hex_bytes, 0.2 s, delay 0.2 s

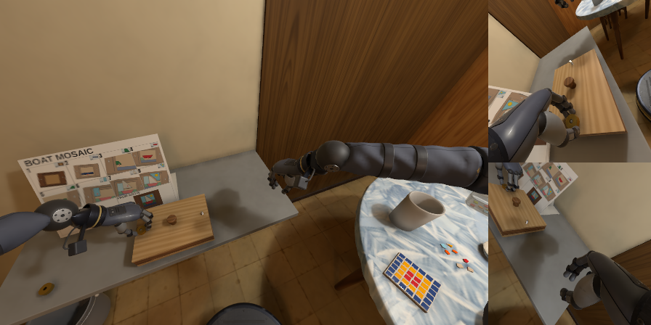R 121 441 351, 0 100 0, -72 0 70, 21, tips 15 29 124, 24 64 125, 6 64 125, -10 40 66, -22 39 60. L -355 549 255, -1 100 0, -77 -1 -64, 23, tips 17 -27 124, 24 -65 125, 6 -65 125, -10 -43 56, -22 -42 51. Base. Camera 616, 0 68 73, 100 0 0

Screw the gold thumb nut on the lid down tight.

800800800800800800C8B8008008008008008008008008008008008008008008007F87FE7FF7F77F2CBDECB800800800800800800800800800800800800800800800800800800
